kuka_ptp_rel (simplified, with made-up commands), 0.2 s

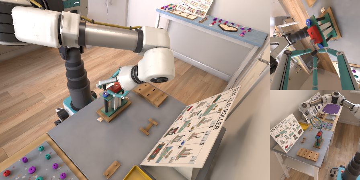R joints 110 26 -108 79 141 -112 111, 480 -143 201, -71 -2 -70, 39 -84 -37, 29, tips 0 -21 199, 17 10 199, -18 11 200. Torso joints 306. Base. Camera 835 -450 637, -41 60 -69, 76 64 10

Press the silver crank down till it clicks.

GRIP(29.4)
SET_thumb({thumb_x 0.0, thumb_y 0.2, thumb_z 1.0})
SET_index({index_x 1.0, index_y 0.3, index_z 0.8})
